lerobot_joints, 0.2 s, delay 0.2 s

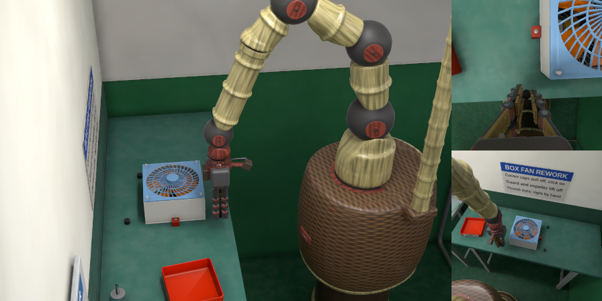R joints 19 9 40 111 0 21 -4, 419 -136 67, -1 0 -100, -27 -96 0, 15. Torso joints 250. Base. Camera 962 1227 1344, -31 -75 -59, -92 38 0
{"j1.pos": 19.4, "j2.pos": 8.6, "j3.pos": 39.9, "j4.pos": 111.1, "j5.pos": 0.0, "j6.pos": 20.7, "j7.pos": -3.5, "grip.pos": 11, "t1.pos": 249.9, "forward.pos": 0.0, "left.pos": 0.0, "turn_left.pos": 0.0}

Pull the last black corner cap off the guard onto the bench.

{"j1.pos": 19.6, "j2.pos": 13.0, "j3.pos": 42.9, "j4.pos": 108.8, "j5.pos": 0.4, "j6.pos": 15.3, "j7.pos": -4.0, "grip.pos": 6, "t1.pos": 250.0, "forward.pos": -0.1, "left.pos": 0.0, "turn_left.pos": 0.0}
